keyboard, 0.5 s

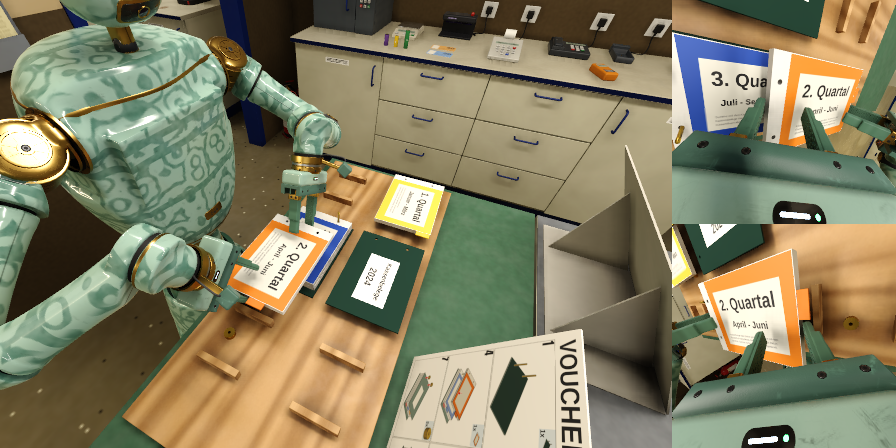R -164 498 329, 35 85 39, -30 50 -81, 52. L -68 497 480, -9 85 -52, -45 -50 -74, 51. Base. Camera 609, 1 72 70, 100 -2 0

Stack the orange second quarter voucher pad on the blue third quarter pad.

R> d42 f4 w82 q1 x2 L> d41 f4 w83 x2
